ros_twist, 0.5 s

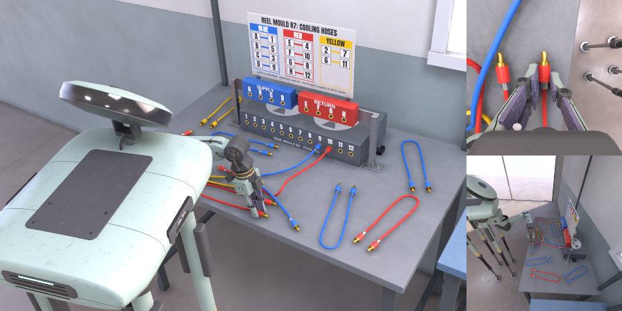R 507 -161 22, -5 -20 -98, -97 24 0, 16. Base. Camera -675 -620 1210, 73 32 -60, 32 -94 -11

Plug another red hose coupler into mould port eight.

twist: {linear: {x: 0.000, y: 0.000, z: 0.083}, angular: {x: 0.00, y: 0.00, z: 0.00}}
gripper: {position: 0.000}
cmd_vel: {linear: {x: 0.000, y: 0.000}, angular: {z: 0.000}}
